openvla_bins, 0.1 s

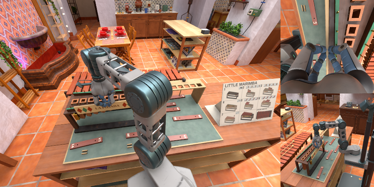R -180 50 627, 1 73 68, 60 -55 58, 10, tips 0 -15 156, 14 0 156, 0 14 157, -15 0 156. Base. Head -8 43. Camera 724, 0 -73 -68

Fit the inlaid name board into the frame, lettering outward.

127 127 129 128 128 128 0 128 128 128 128 128 128 128 128 128 128 128 128 128 128 128 128 128
